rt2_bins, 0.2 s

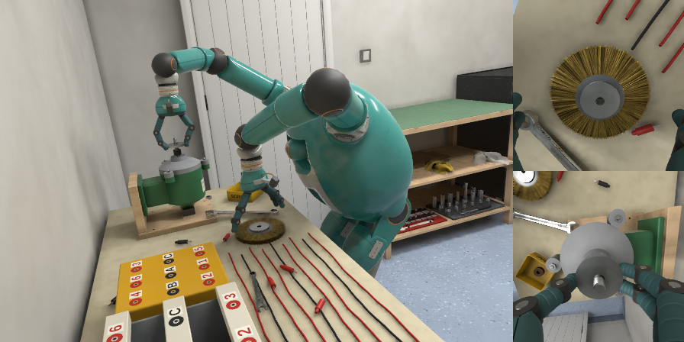R 550 -2 1052, 4 1 -100, 100 -5 4, 45, tips 0 -31 145, 12 32 146, -12 31 146. L 374 225 846, 0 0 -100, 86 50 0, 126, tips 0 93 134, 12 -92 135, -12 -92 135. Base. Camera 613 1166 1282, -25 -92 -29, -95 29 -12

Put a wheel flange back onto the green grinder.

0 128 128 123 128 128 128 194 128 128 128 128 128 128 128 128 128 128 128 128 128 128 128 0 128 128 128 128 128 128 128 128 128 128 128 128
